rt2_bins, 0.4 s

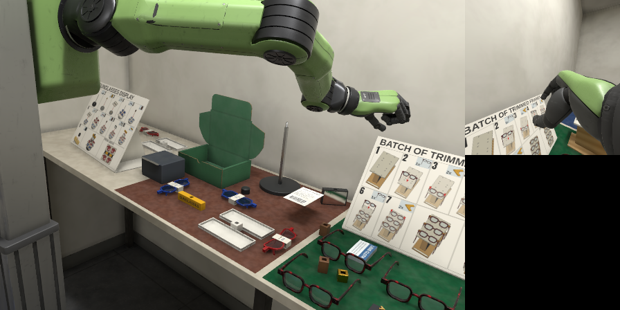R 506 -649 362, 64 -37 -68, 8 -84 54, 25, tips 15 19 124, 16 75 125, 6 44 75, -10 40 66. Base. Camera -480 -759 578, 82 46 -34, 51 -86 7

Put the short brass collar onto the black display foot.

0 74 84 96 158 102 52 184 128 128 128 127 128 129 128 128 128 128 128 128 128 128 128
